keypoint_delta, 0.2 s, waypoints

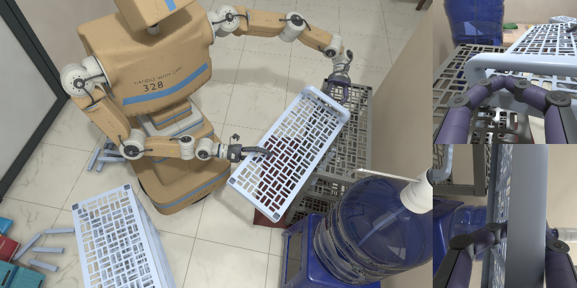R 174 926 559, 99 -1 -16, -1 -100 0, 0, tips 0 6 138, 0 19 150. L 470 888 781, -26 22 -94, -96 -9 25, 0, tips 0 5 142, 0 -4 145. Camera 1588, -1 83 55, 100 1 0

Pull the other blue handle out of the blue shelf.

R500499499500506501500497501t500520483i500448464 L504494516500500500500500500t500507504i500498502
